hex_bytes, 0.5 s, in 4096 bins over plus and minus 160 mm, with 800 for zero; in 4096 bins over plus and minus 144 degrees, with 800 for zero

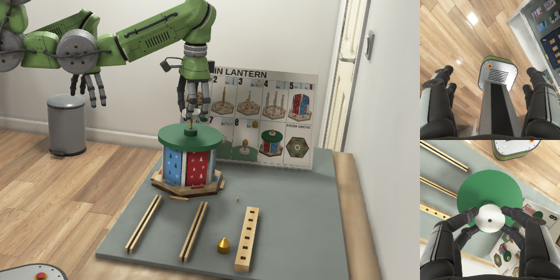R -18 431 1277, 0 100 0, -34 0 94, 37, tips 18 -26 146, 18 27 146, -18 26 146, -18 -27 146. L -383 534 1652, 0 100 0, 65 0 -76, 126, tips 18 74 147, 18 -74 147, -18 -74 147, -18 74 147. Base. Camera 657, 3 37 93, 100 -7 0

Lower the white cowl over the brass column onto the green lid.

801803817800800800D39800800800800800800800800800800800800800800800800800800000800800800800800800800800800800800800800800800
